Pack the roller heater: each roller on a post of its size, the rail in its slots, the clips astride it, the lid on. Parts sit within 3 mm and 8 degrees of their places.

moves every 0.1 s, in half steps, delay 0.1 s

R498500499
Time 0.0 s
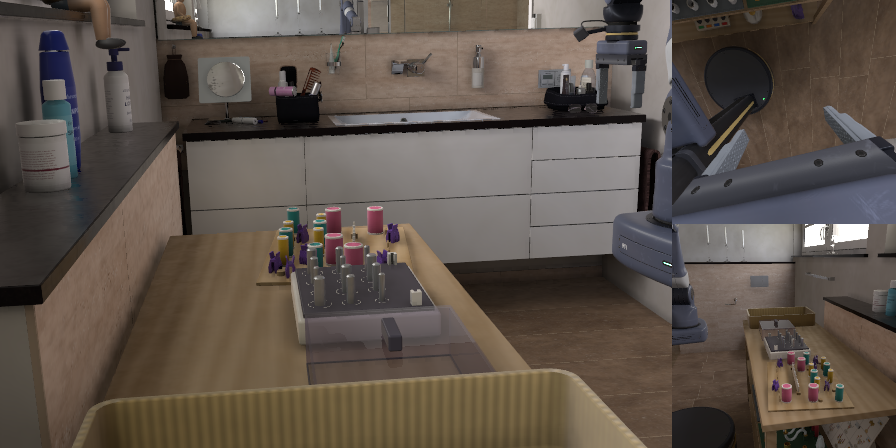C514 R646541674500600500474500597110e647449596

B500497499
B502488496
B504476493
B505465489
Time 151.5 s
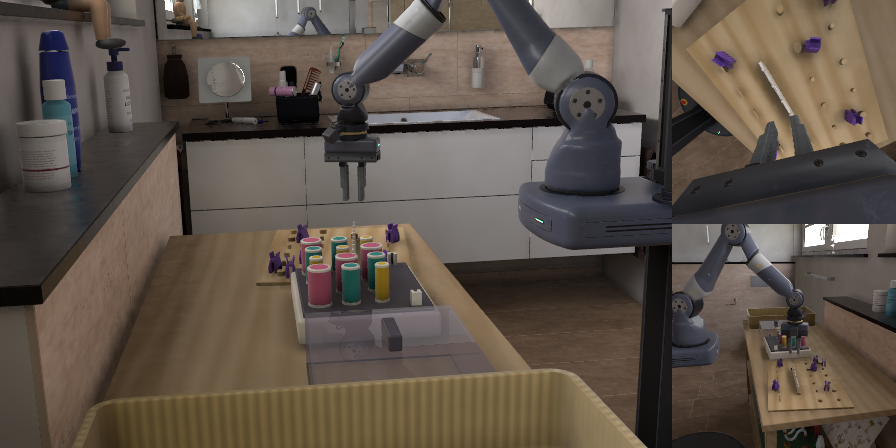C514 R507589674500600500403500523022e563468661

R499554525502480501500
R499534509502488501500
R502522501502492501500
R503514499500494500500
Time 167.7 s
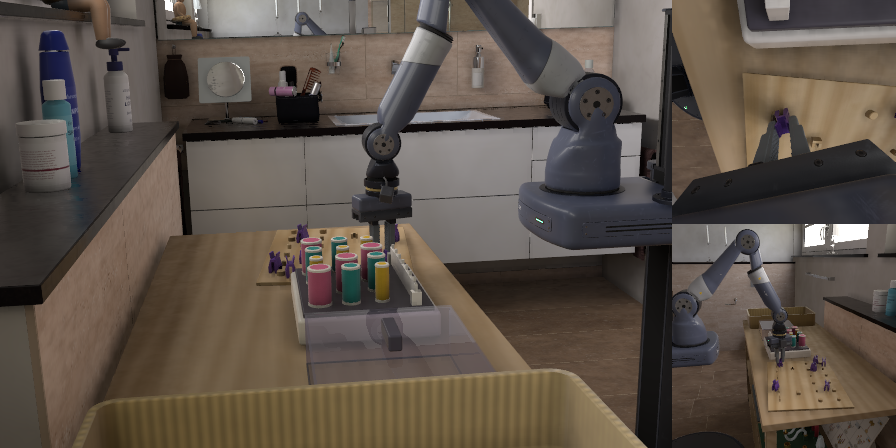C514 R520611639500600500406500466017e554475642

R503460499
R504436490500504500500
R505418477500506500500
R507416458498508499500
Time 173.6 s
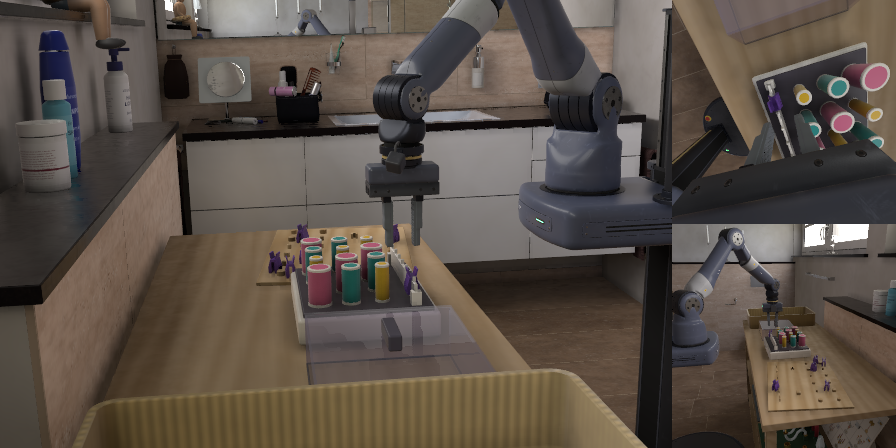C514 R524584567500600500400500490032e573469608

R437492588
R437494588
R437496588
R438498591
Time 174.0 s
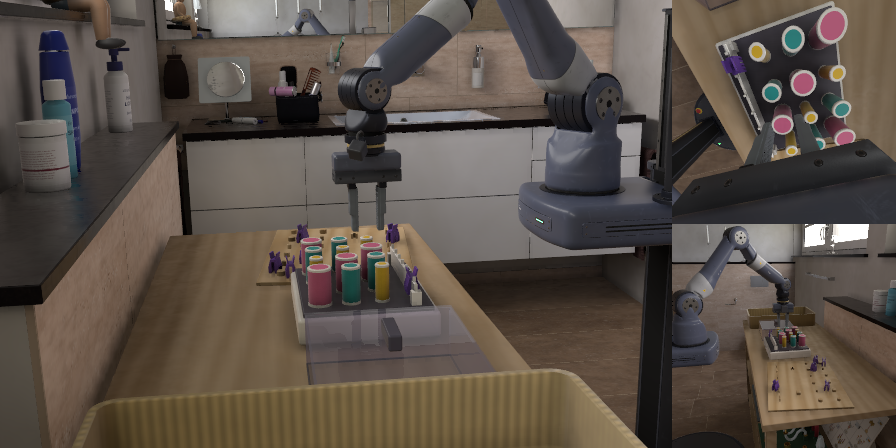C514 R510582585500600500400500490032e567469617

R439500589
R437504588
R437506588
R438510586
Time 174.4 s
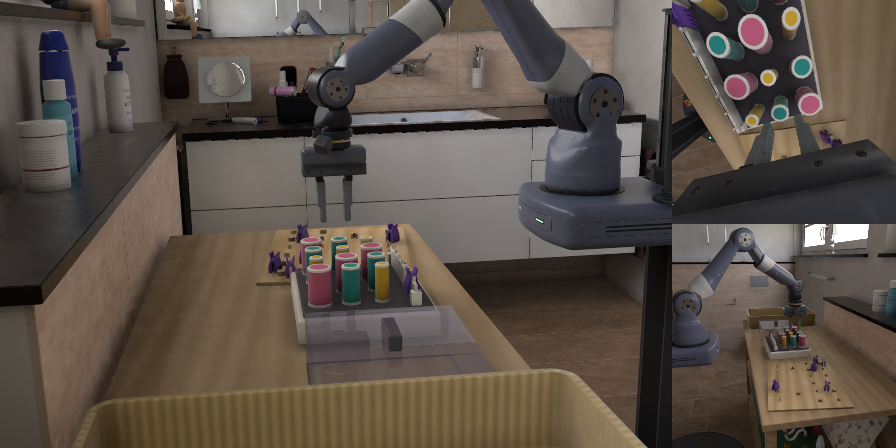C514 R496582604501600500400500490032e560472626

R439516585
R441528586502498501500
R445538579
R453554565
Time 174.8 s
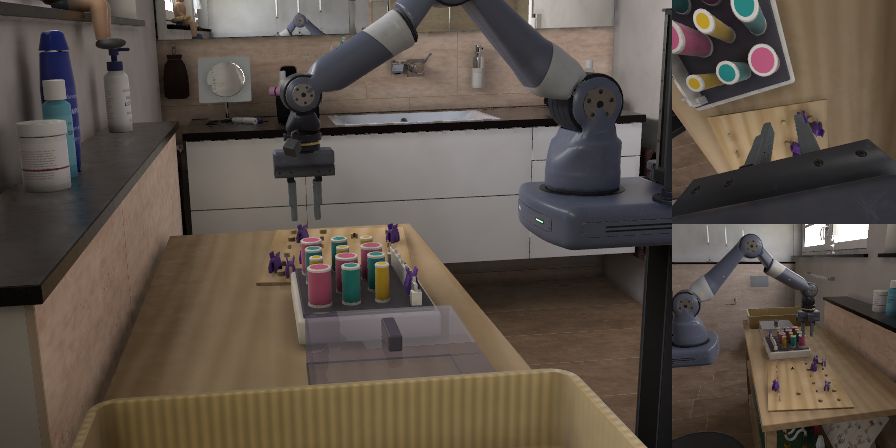C514 R482587622501600500401501490032e551480635

R468562548
R482556529
R493540512
R499526502
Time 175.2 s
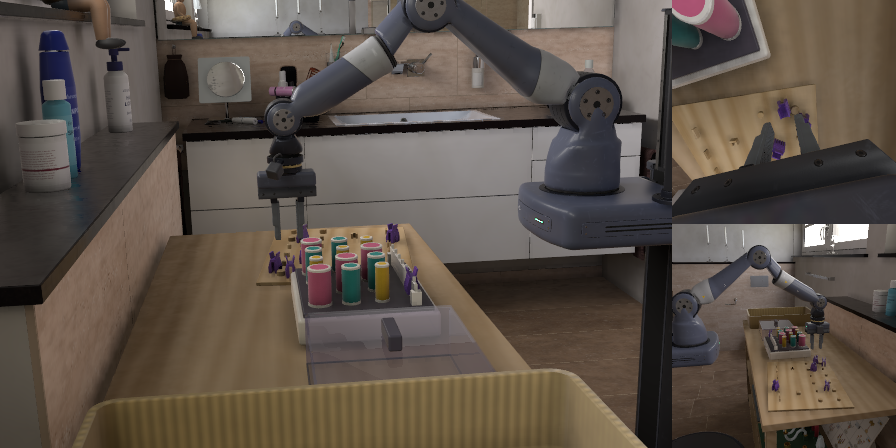C514 R475599633501600500401501489032e543490640

R502514501
R502510501
R502510501
hold
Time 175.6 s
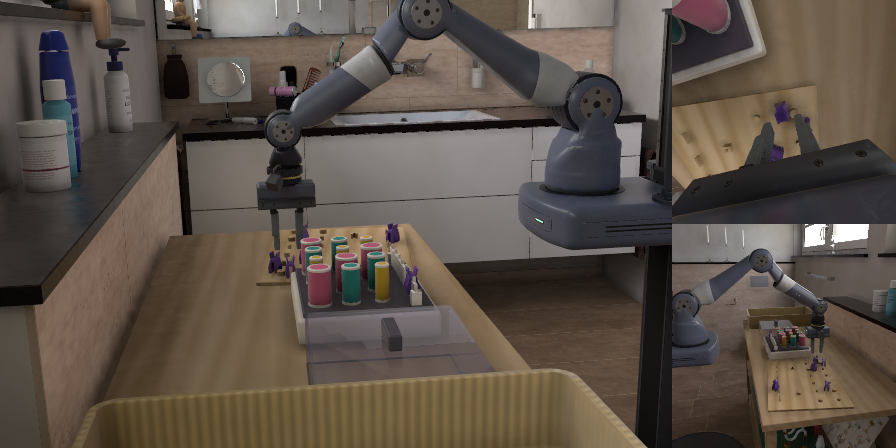C514 R474603634500600500401500489032e541493640

hold
R502498501
hold
R502500501
R503502499
R505506499
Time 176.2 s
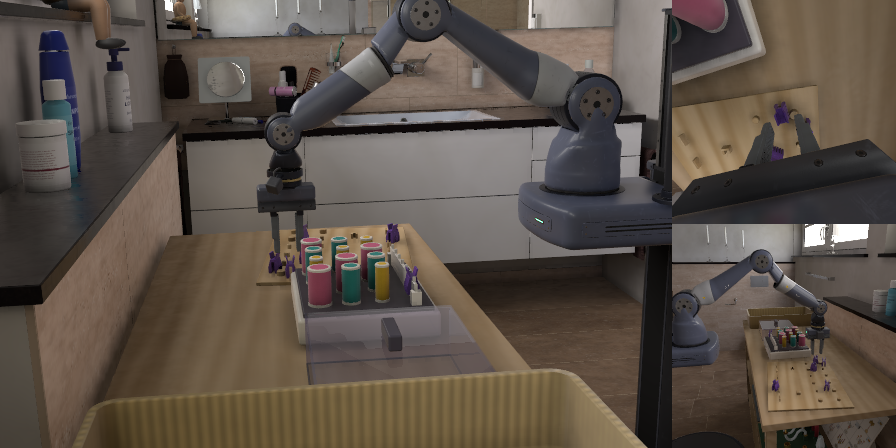C514 R474604634500600500401500489032e541494640

R507508497
R507510497
R503510499
R502510501
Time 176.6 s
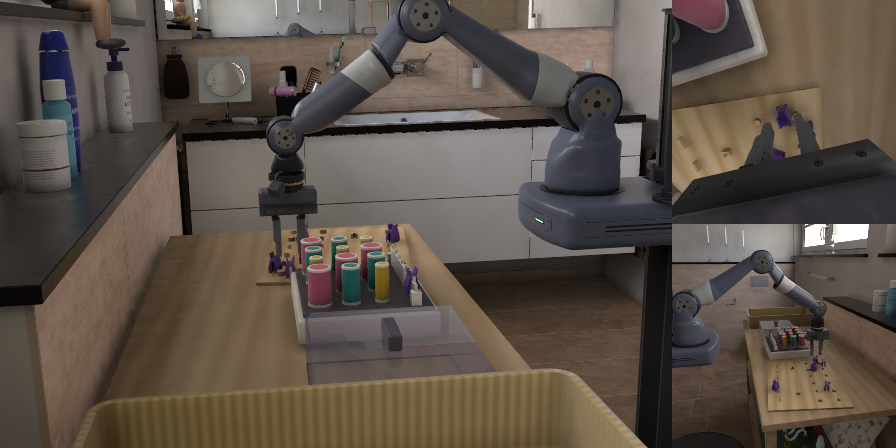C514 R475606633500600500401500489032e541494639

R502510501
R502510501
R502510501
R502510501
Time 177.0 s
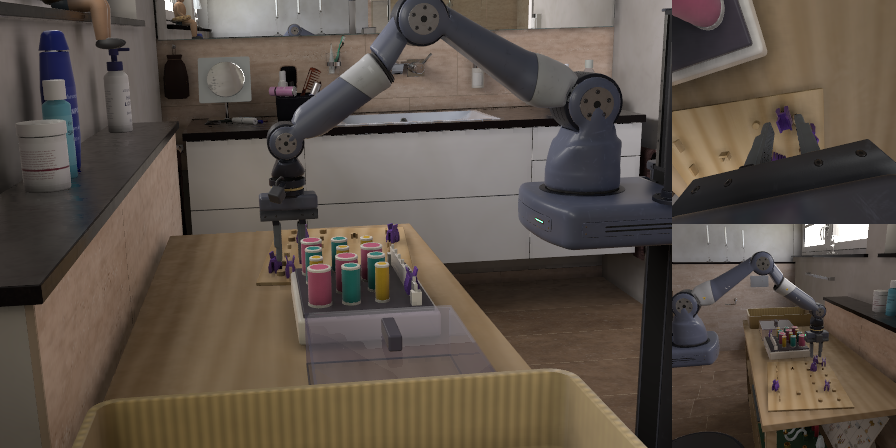C514 R475609633500600500401500489032e540496639

R500510500
R500506500
R502502501
R502500501500502500481
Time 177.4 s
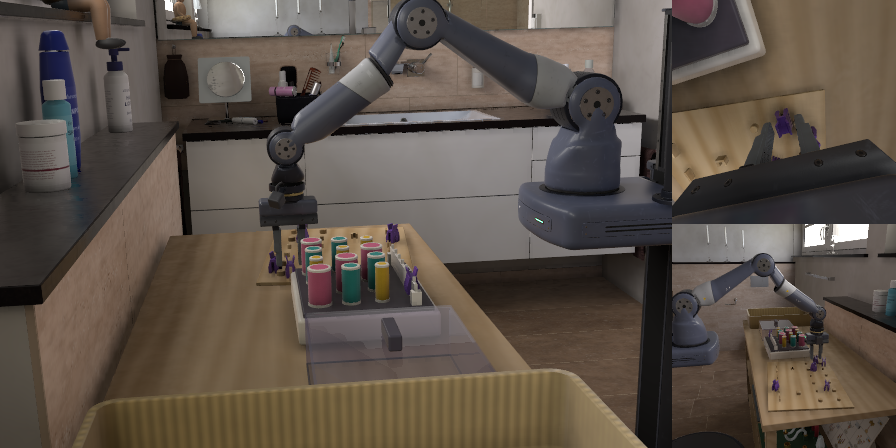C514 R475611633500600500401500489032e539497639

hold
hold
hold
hold
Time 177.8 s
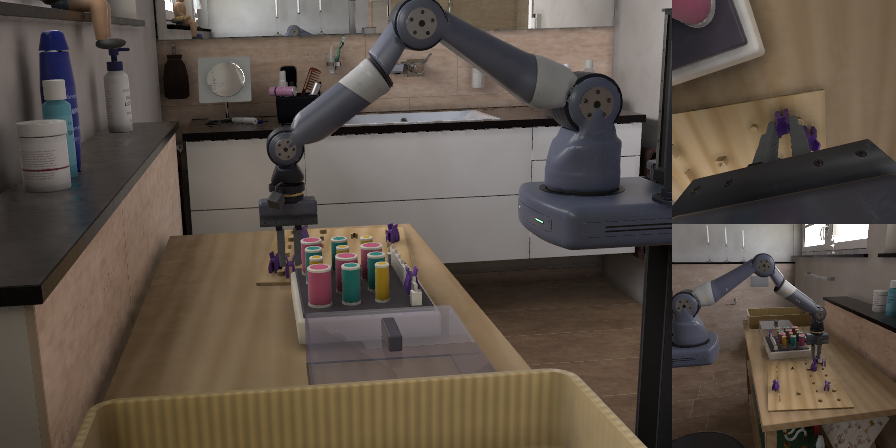C514 R475611633500600501400500490018e539498639

hold
R502498501499500502494
hold
hold
hold
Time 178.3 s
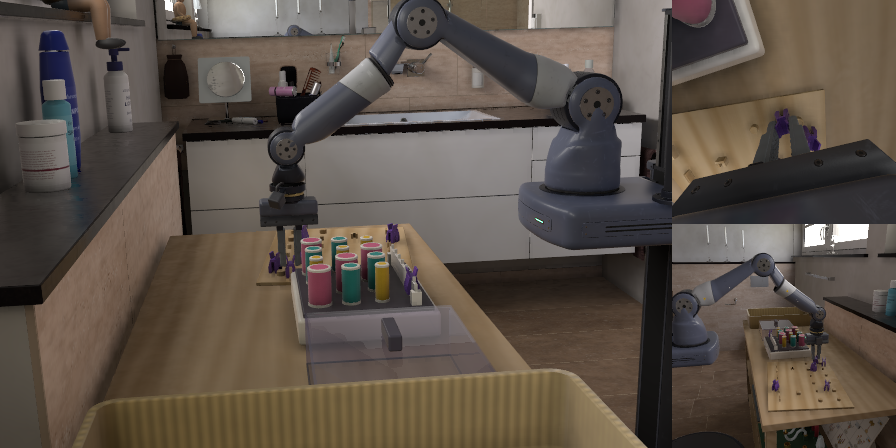C514 R475611633500600500400500490017e539497639

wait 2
R503478499
R504454498
R510428492
R518414483
R531410465
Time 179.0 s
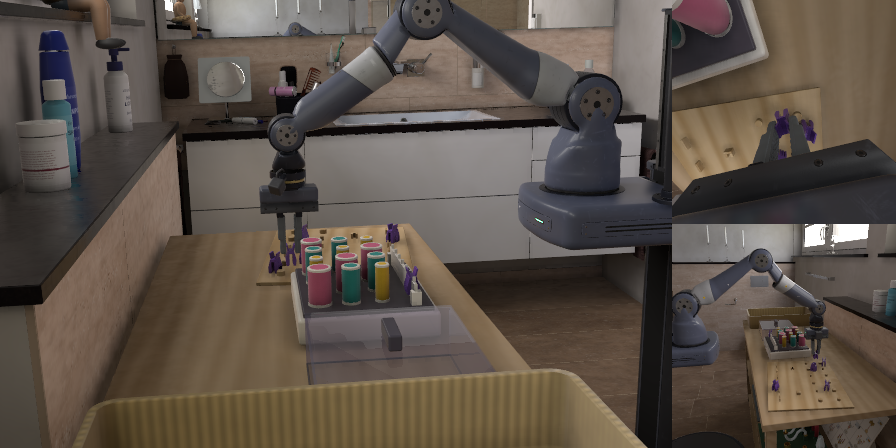C514 R476603632499600500400499490017e543491639

R546420448
R557438434
R565454425
R568472420499500497500
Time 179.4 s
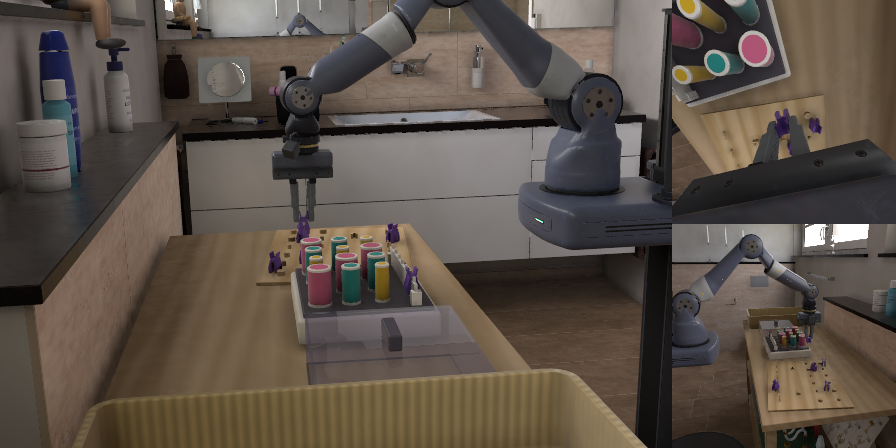C514 R484586621499600500400499490017e553477634

R569482418
R573490415
R573496415
R573500415
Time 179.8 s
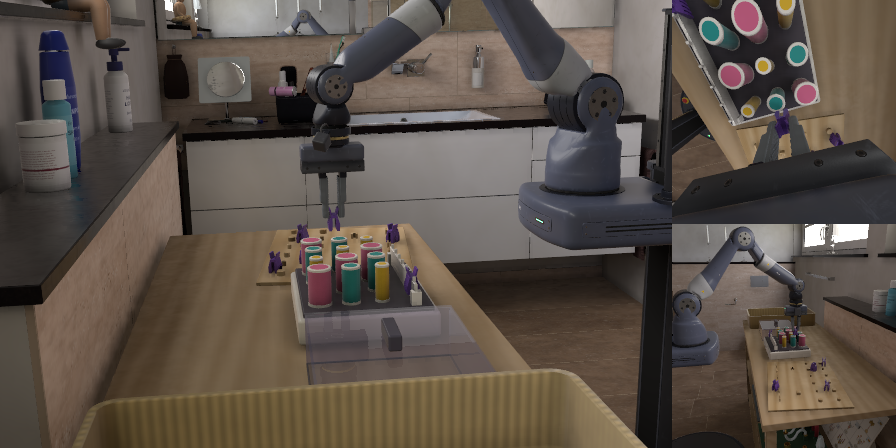C514 R499581604500600500400500490017e562470626

R569500418
R569500418
R571504419
R565508425
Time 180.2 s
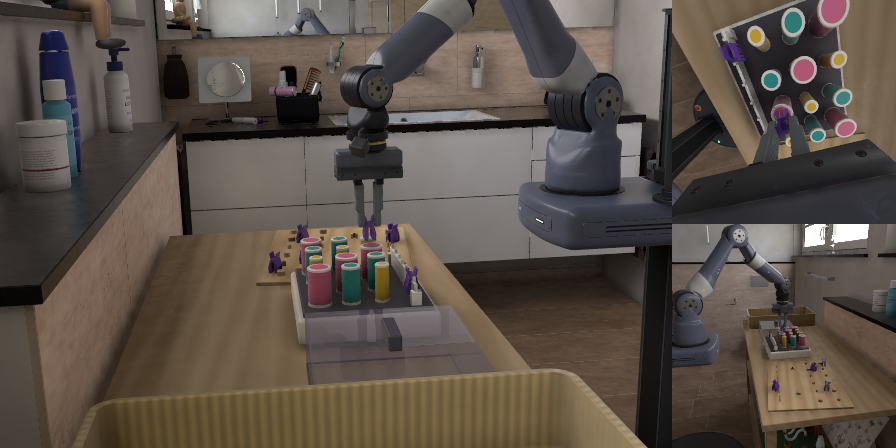C514 R514582585500600501400500490017e570467617

R558510432
R540510454
R526512473
R512512488
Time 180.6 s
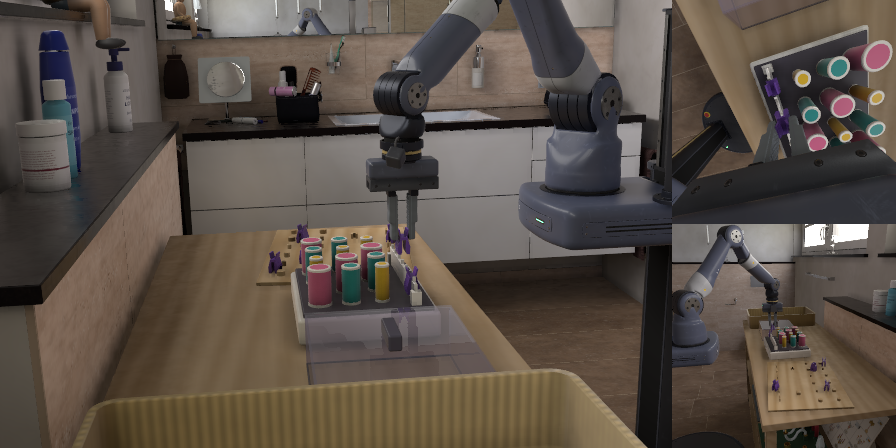C514 R526584570500600501400500490017e575467609

R504512498
R501512503
R501510503
R501504503
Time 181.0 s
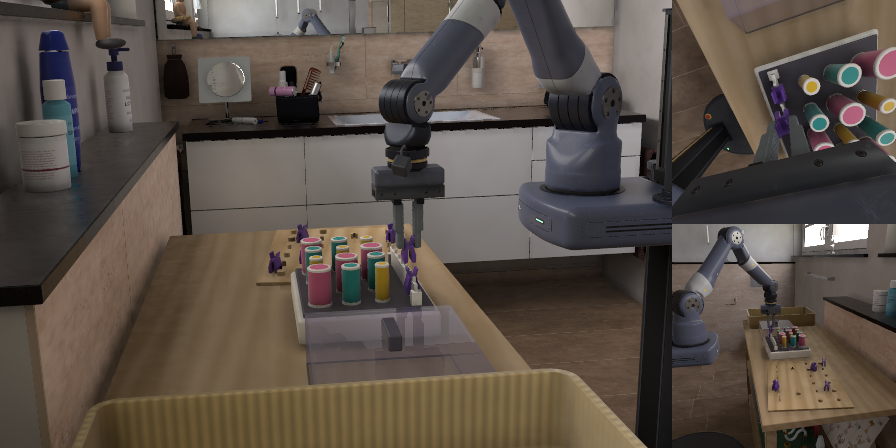C514 R528587569500600500400501490017e574469608

hold
hold
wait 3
R501508503
R501516503
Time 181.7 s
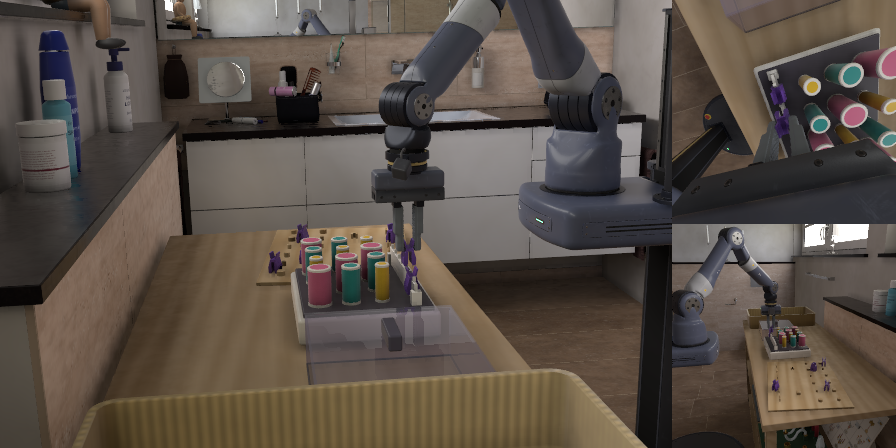C514 R528588569500600500400500490017e574469607

R501520503
R501522503
R502526501
R502528501
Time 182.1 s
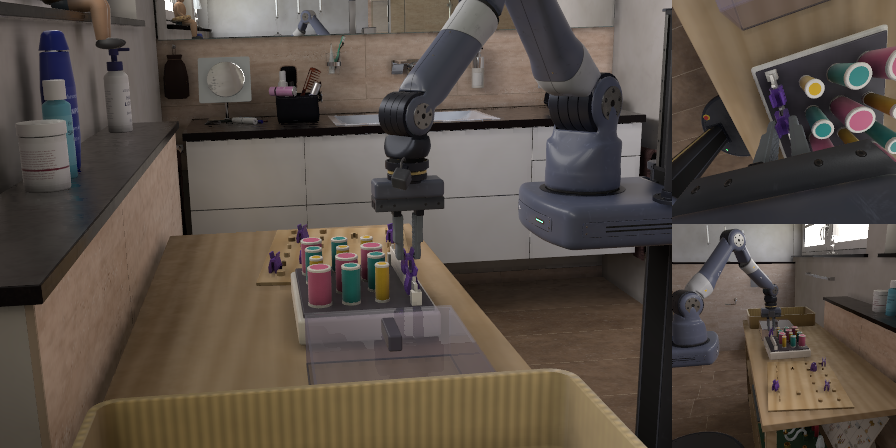C514 R528592569500600500400501490017e572471606

R502524501
R501516503
R501508503
hold
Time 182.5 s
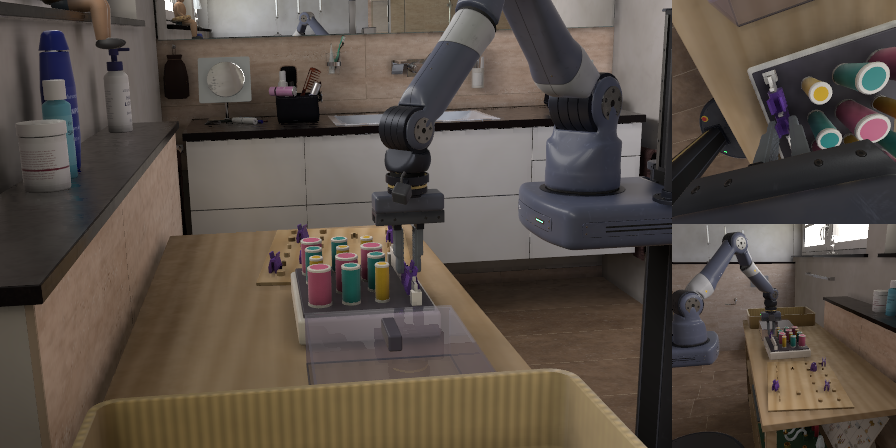C514 R528597569500600500400500490017e570474604

hold
R501498503
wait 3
R502498501500500500510
R502498501500500500509
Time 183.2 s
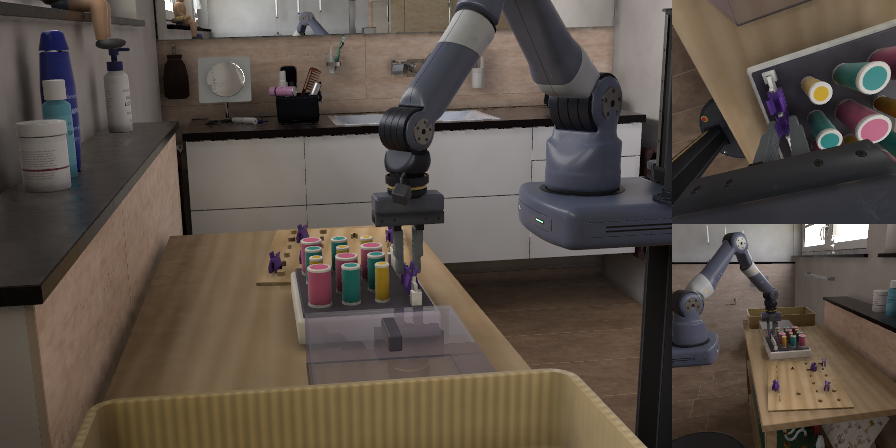C514 R528597569500600500400500490017e570474604

hold
hold
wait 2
R501482503
R500462504
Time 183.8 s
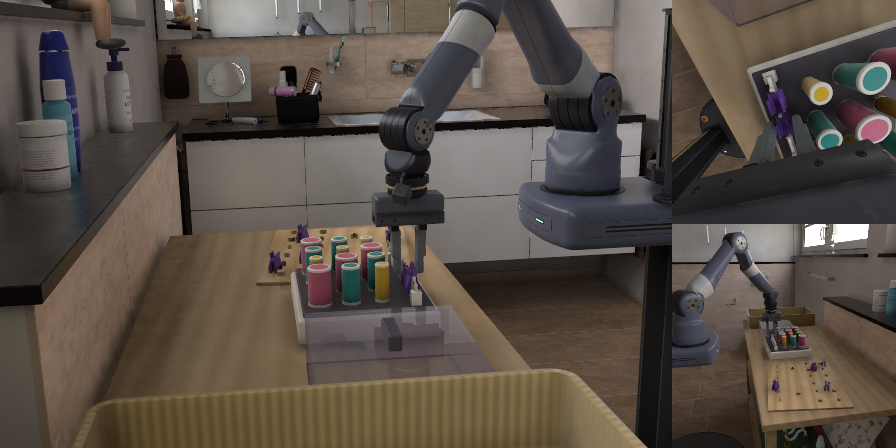C514 R528597569501600500400501490026e570474604

R494440513499502502500
R483430525499506502506
R461446549500510500500
R443474571500512500500
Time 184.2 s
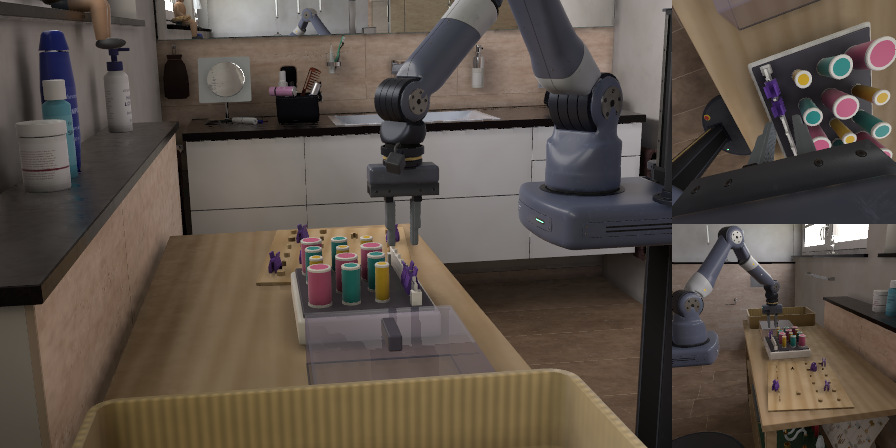C514 R525584572500600500400500493031e574468609

R433488583500512500500
R436492583500510500500
R433494583500510500500
R432498585500510500500
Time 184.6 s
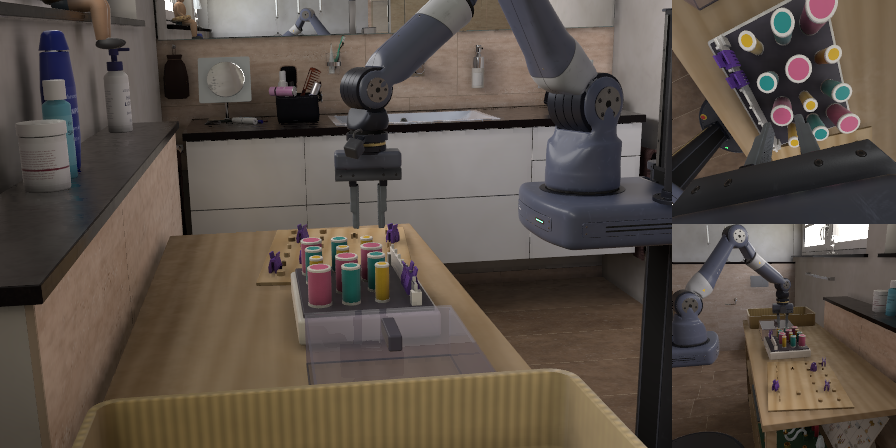C514 R510582589500600500400500502032e569468618

R436500583502510501500
R435498584502512501500
R433498583500512500500
R432498585500510500500
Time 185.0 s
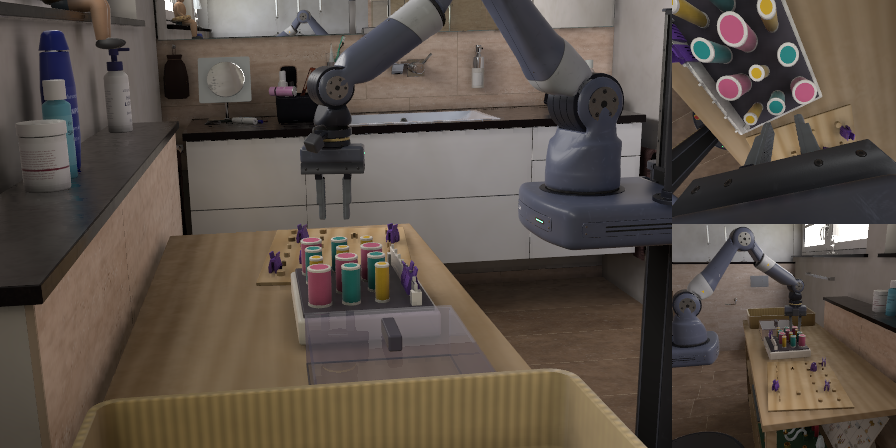C514 R496582607500600500401500510032e561471626

R432500585502510501500
R433500583502512501500
R434502581499512502500
R437508581499510502500
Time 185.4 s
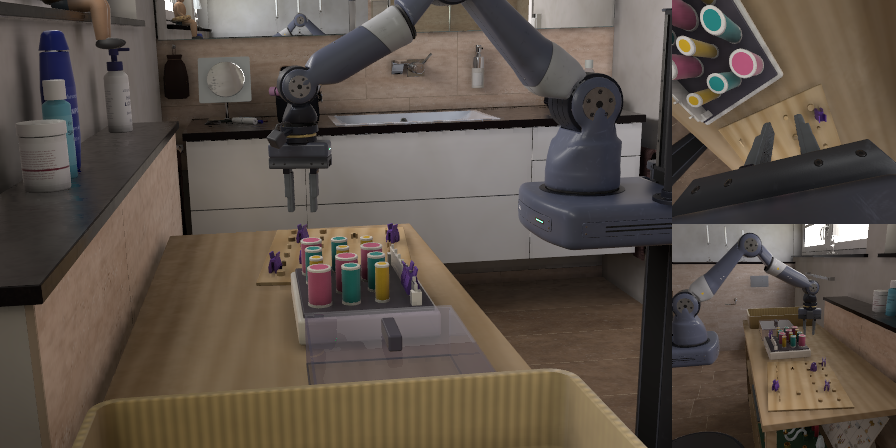C514 R481582625501600500402501518032e553478635

R441530577502510501500
R449552565502510501500
R466570545500510500500
R483572525500508500500
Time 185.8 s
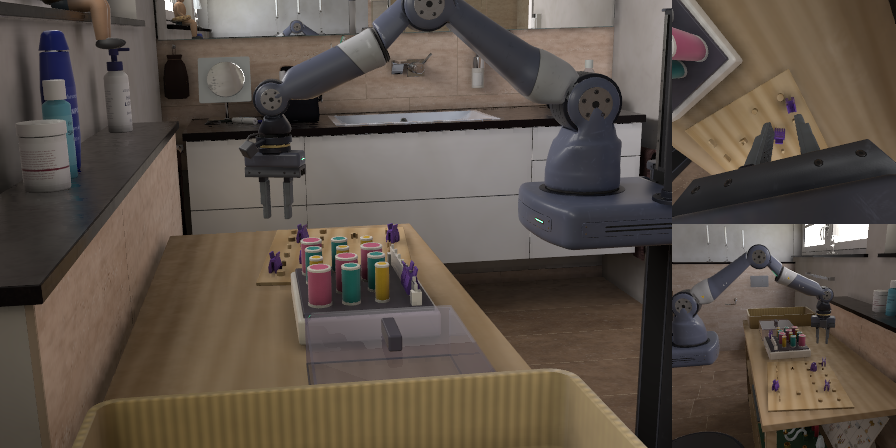C514 R468591640501600500403501526032e544489643

R494554510501506503500
R498534503501504503500
R502520501
R500514500500502500500
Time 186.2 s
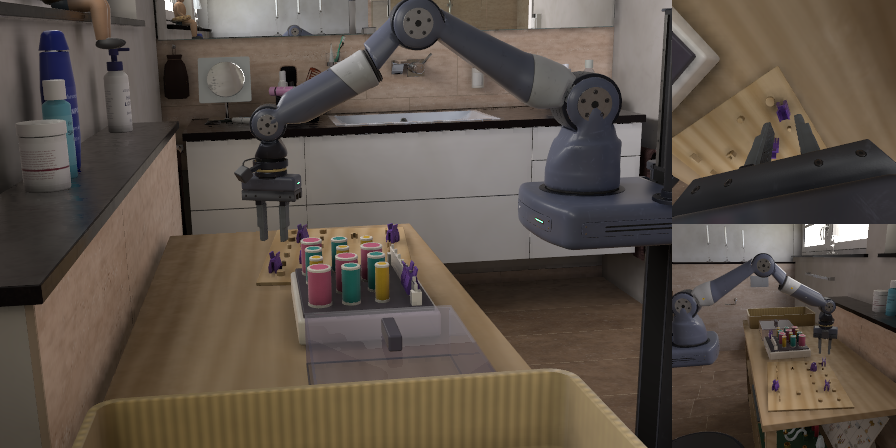C514 R467601642500600500404500529032e539497644

R502512501
R502510501
R503506499
hold
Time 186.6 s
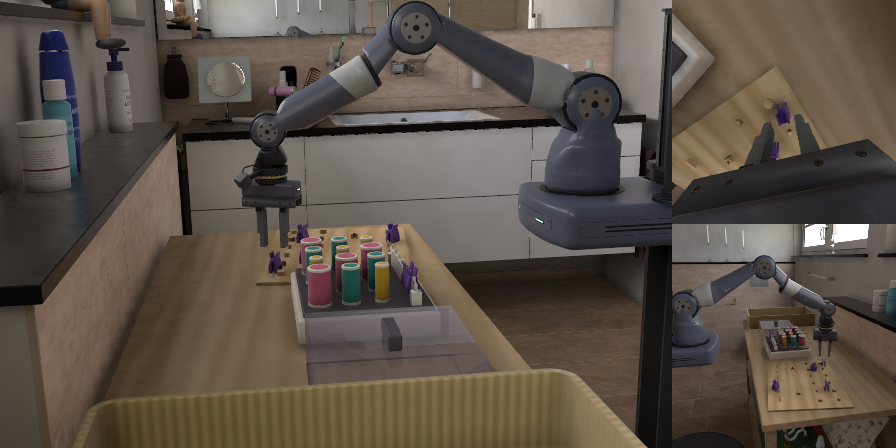C514 R467604642500600500405500530032e538499644

hold
R502498501
hold
R502502501
R503508499500502500500
R504510498
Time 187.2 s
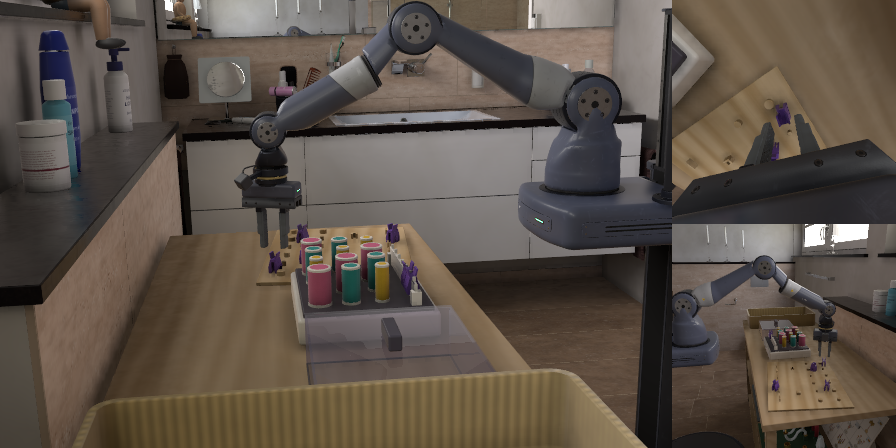C514 R467605642500600500405500530032e538500644

R502510497
R503510499
R502510501
R502508501
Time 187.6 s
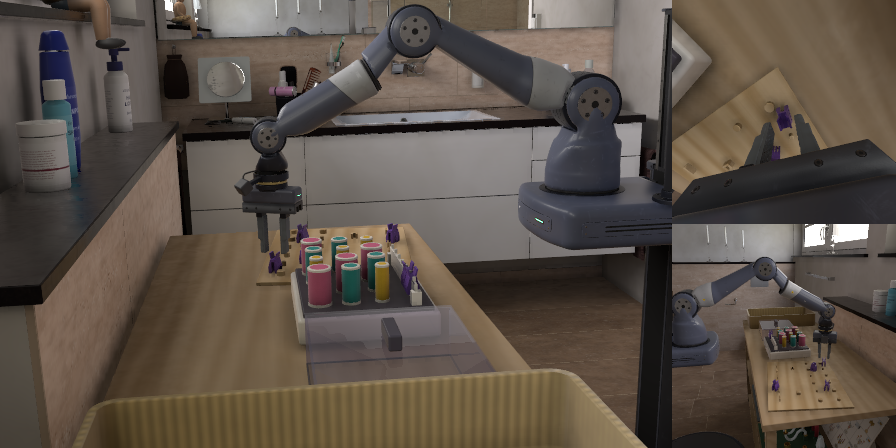C514 R467607642500600500405500531032e537501644

R502510501
R502510501
R502510501
R502510501
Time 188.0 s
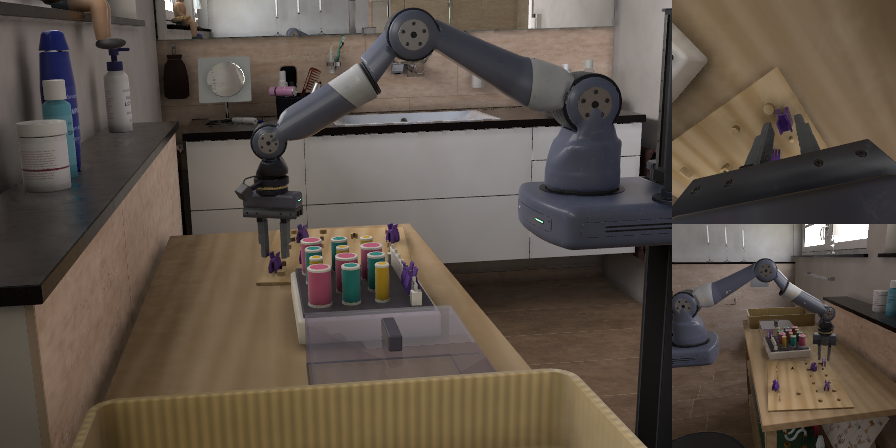C514 R467610642500600500405500531032e537503644

hold
hold
R500498500499500502481
hold
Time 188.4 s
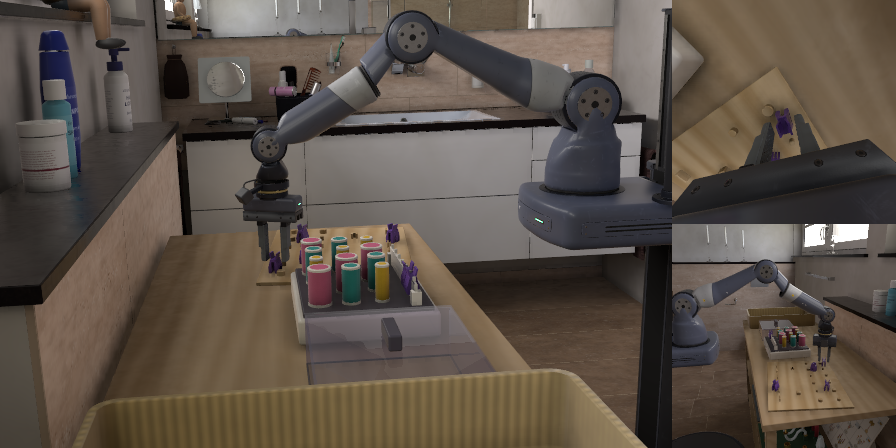C514 R467611642500600500405500531032e536504644

hold
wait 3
R503500499500500500495
hold
hold
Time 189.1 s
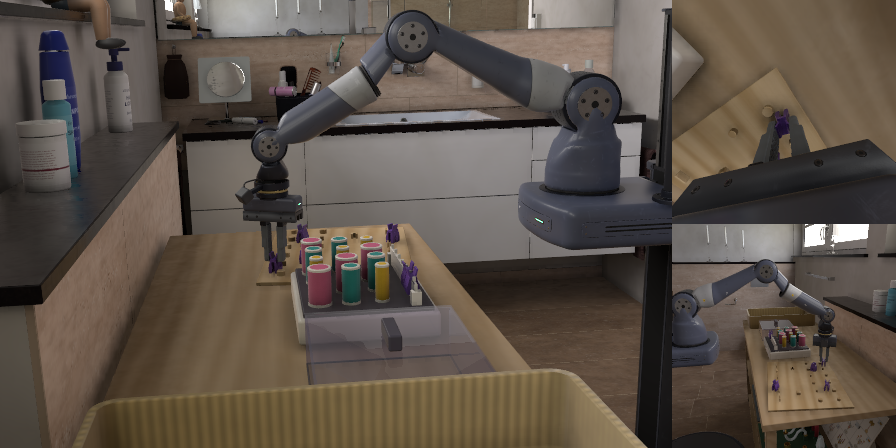C514 R467611642500600500405500531017e536503644

R503500499
hold
R503500499
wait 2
R503488499
R503468499
R506440494500496500500
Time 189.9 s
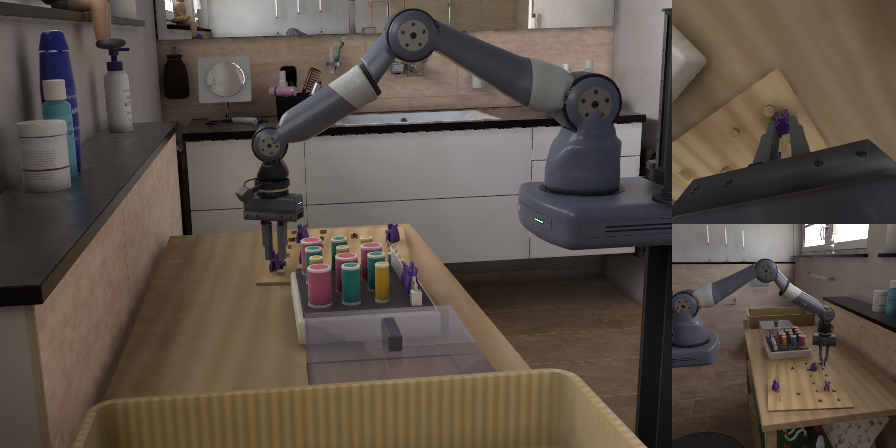C514 R467610641500600500405500531017e537503644

R512420488500492500500
R527414474500490500500
R538416460500488500500
R551430447500488500500
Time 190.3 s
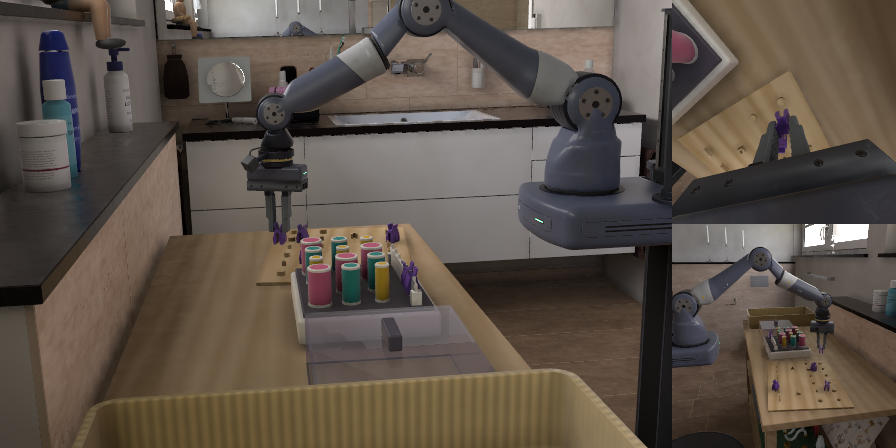C514 R471593637500600500403500525017e542491642

R561448439501488498500
R569462430501488498500
R571474426500488500500
R572484424498488499500
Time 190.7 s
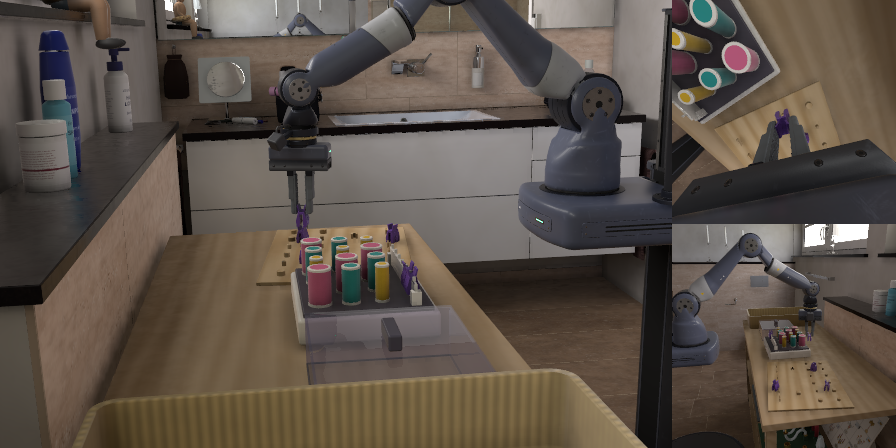C514 R484583623500600501401500516017e552478636

R571492426498488499500
R571496426500488500500
R571498426500488500500
R571500426498488499500
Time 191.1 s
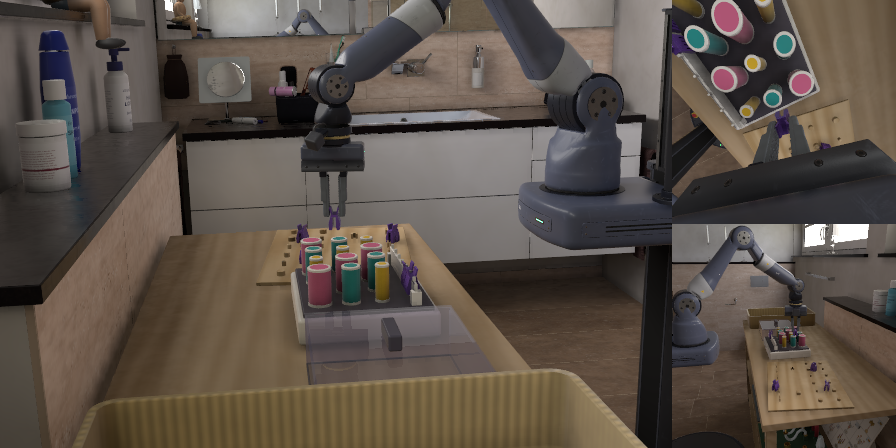C514 R499581606500600501400500507017e562470628

R572500424498488499500
R572502424500488500500
R571504426500488500500
R569506430498488499500
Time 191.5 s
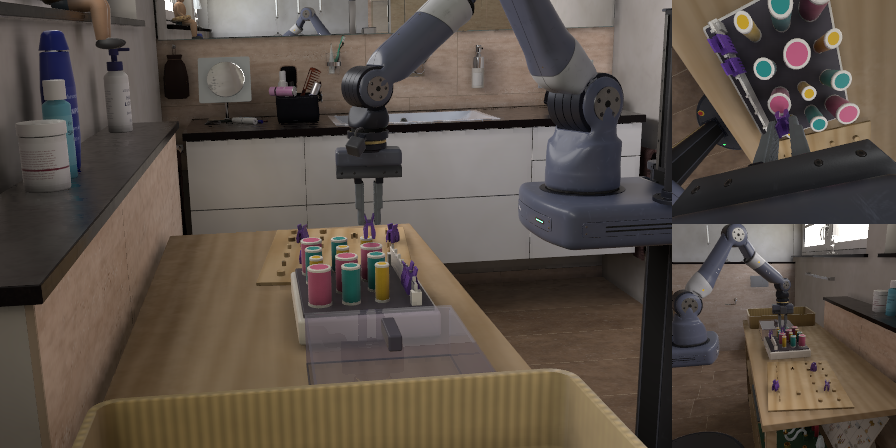C514 R515582590500600501400500498017e569466620

R560508440498490499500
R543510456498494499500
R526512473
R513512489
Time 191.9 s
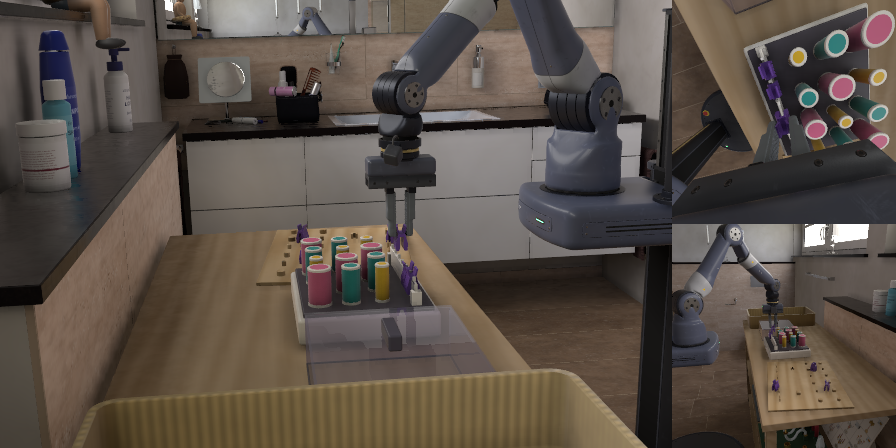C514 R526584578500600500400500492017e575466613

R505512499
R502512501500498500500
R502510501
R501506503
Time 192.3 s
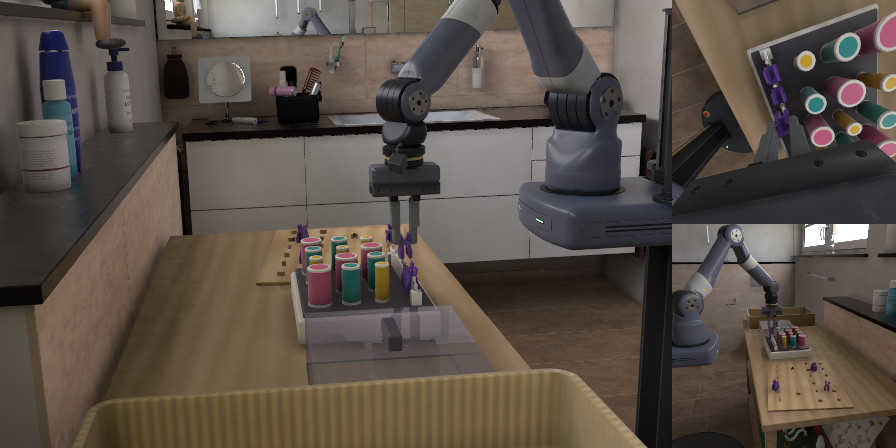C514 R527587577500600500400500491017e574467612

R501502503
hold
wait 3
R500496504
hold
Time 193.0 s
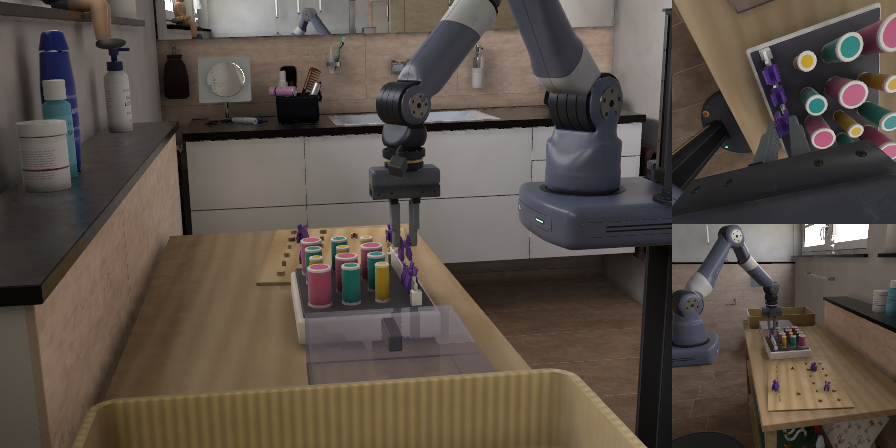C514 R527588577500600500400500491017e574467611

hold
hold
R501508503
R501516503499498502500
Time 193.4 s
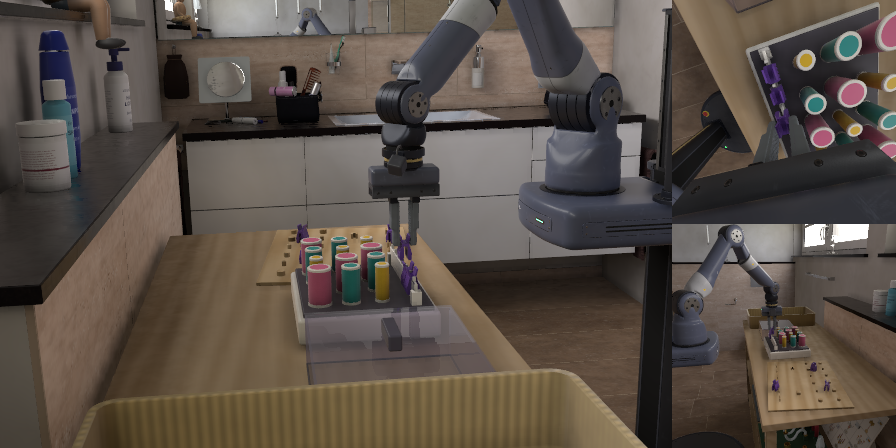C514 R527588577500600500400500491017e574467612

R501520503
R501520503
R501524503
R502528501500500500500
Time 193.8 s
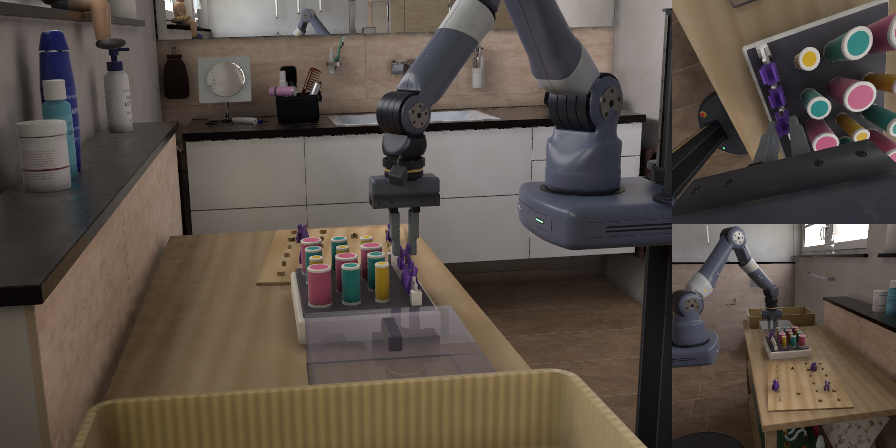C514 R527593577500600500400500490017e572469610

R502524501
R502516501
R501508503
hold
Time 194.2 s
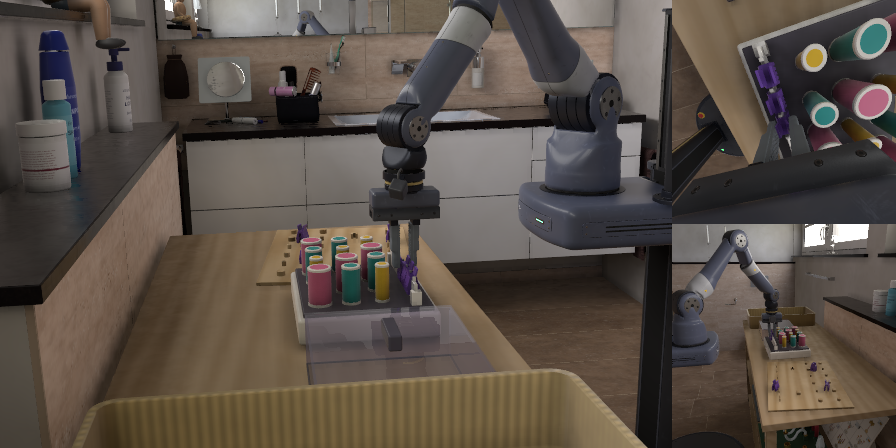C514 R527597577500600500400500490017e569472609

hold
hold
R501498503
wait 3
R502498501500500500510
R502498501500500500509
hold
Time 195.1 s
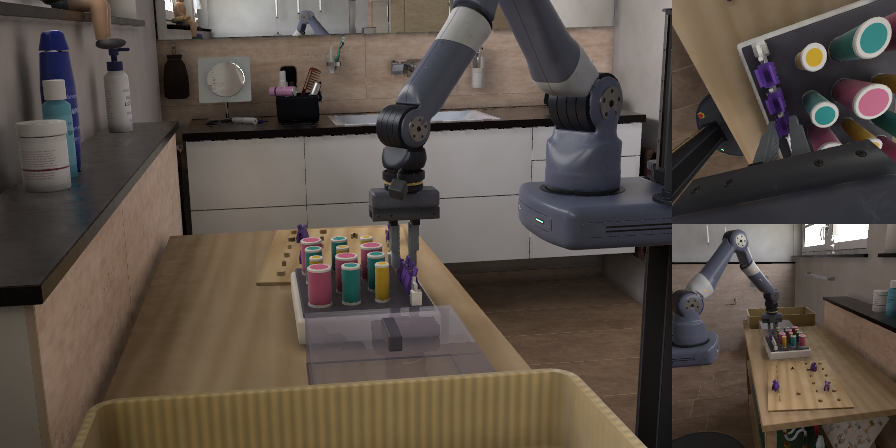C514 R527597577500600500400500490021e569472609

hold
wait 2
R501480503
R500460504500498500500
R495438516500490500500
